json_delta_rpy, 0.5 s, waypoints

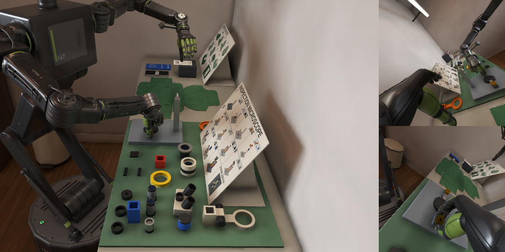R 395 89 58, -1 0 -100, -45 89 1, 20, tips 15 30 125, 24 65 126, 6 64 126, -10 40 66, -21 39 60. L 358 430 275, 32 -38 -87, -55 67 -50, 96, tips 15 12 123, 21 -106 124, 4 -106 125, -13 -107 122, -28 -104 102. Base. Camera 998 -788 778, -37 76 -54, 88 47 6

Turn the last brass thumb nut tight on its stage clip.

{"right": {"position": {"x": 0.0, "y": -1.8, "z": -1.6}, "rotation": {"roll": -0.6, "pitch": -0.2, "yaw": -34.7}, "grip": 0.02, "thumb": {"thumb_x": 2.4, "thumb_y": 18.2, "thumb_z": -6.1}, "index": {"index_x": -1.7, "index_y": -12.2, "index_z": -3.9}, "middle": {"middle_x": 0.1, "middle_y": -10.0, "middle_z": -4.6}, "ring": {"ring_x": 0.0, "ring_y": 0.0, "ring_z": -3.8}, "little": {"little_x": 1.0, "little_y": 0.0, "little_z": -3.3}}, "left": {"position": {"x": 0.3, "y": -0.2, "z": 0.0}}, "base": {"forward": -0.2, "left": -0.1, "turn_left": 0.0}}
